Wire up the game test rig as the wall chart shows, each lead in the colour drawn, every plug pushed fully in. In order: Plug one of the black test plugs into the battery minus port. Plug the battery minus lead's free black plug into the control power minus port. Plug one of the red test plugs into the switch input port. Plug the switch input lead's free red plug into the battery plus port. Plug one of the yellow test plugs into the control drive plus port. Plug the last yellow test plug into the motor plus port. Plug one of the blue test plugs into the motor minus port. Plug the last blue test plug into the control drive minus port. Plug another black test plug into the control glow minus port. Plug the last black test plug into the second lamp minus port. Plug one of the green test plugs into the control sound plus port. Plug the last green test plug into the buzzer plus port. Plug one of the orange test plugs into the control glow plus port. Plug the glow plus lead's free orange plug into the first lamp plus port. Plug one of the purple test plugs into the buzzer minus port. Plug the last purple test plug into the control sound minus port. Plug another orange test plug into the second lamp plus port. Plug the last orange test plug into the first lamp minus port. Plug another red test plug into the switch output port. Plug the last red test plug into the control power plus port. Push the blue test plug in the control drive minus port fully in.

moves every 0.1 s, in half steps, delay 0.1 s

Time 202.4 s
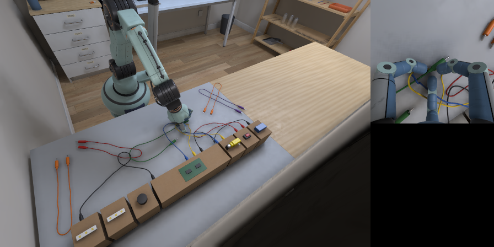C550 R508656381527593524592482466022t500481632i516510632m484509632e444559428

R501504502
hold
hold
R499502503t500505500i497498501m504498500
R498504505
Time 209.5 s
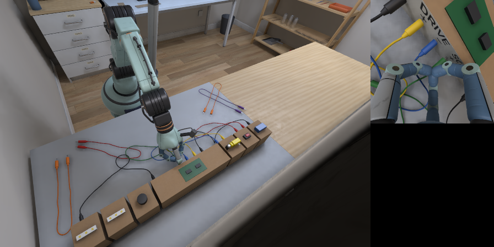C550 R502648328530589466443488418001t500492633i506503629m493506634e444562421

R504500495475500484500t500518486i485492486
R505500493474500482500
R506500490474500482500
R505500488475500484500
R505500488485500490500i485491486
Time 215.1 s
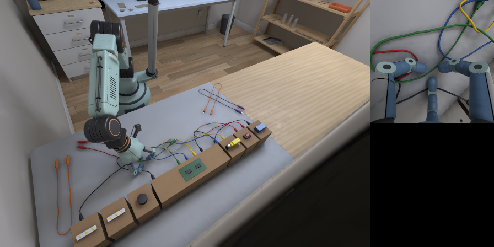C550 R469657330532594509570483431024t500481632i517510633m483511632e436571406

Rm504497501
R503506501t500503500i495497499m504497500
Rt500503501i495497500m504497500
R503506501t500503501m504496500
Rt500503501i496497500m504496500
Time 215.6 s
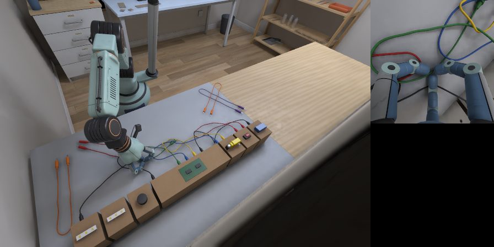C550 R469657330533594509570483431008t500487632i509505633m490507633e436571406

Rt500504501i495497500m504496500
Rt500504501i495497500m504496500
Rt500504501i495497500m504496500
Rt500505500i494497499m504496500
Rt500505500m505496499
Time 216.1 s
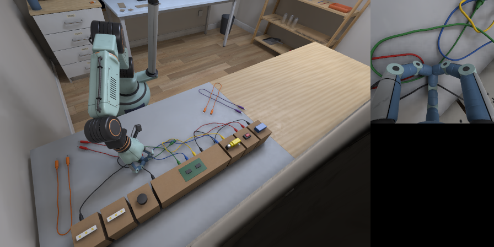C550 R469657330533594509570482431000t500492633i506503635m494505634e436571406

Rt500506499
Rt500507498m506495498
Rt500504497i494497495m504496496
Rt500506496i490494493m507494494
Rt500506495
R501502502
R500498500
R494490497
R487482493t500506496i491495493
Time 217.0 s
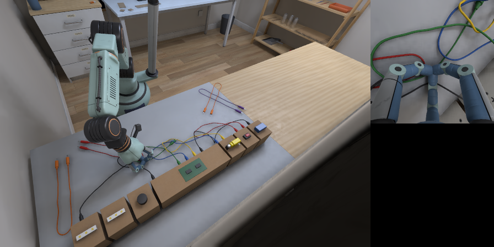C550 R469656330533594509570483431000t500494634i505503636m494504635e436571406

R474470487500506500500t500505497i493495495m506496496
R462460480500514500500i492495494
R451452474500522500500
R446444473502528499500
R441438473502536499500
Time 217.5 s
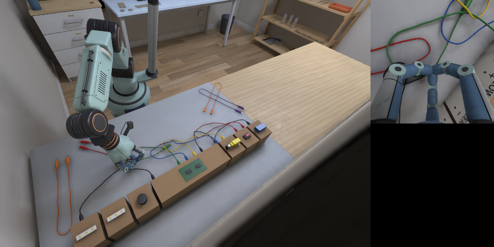C550 R461648325534594506563483424000t500494635i506503636m494504635e433570406

R438432471500542500500
R434428473500548500500
R434428475500552500500
R437434478500558500500m506495495
R442440482500562500500t500506496i491495493m507495494
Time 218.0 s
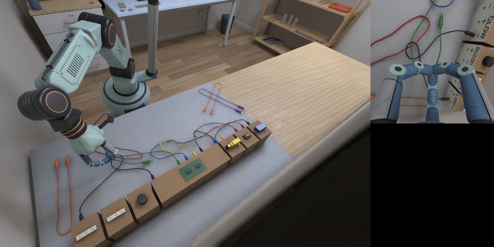C550 R442628317533594491522483404000t500494635i506503636m494504635e426566410

R444452486500562500500
R450464489498558501500i490494492
R462476494498546501500m508495494
R473486497500532500500
R483494498501518502500i491495493m507495495
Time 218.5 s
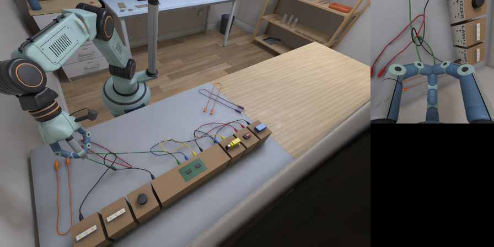C550 R429617314525594476472483405000t500494635i506503636m494504635e424562415

R492498498501508502500t500505496i492495494m506496495
R497500499
hold
hold
hold
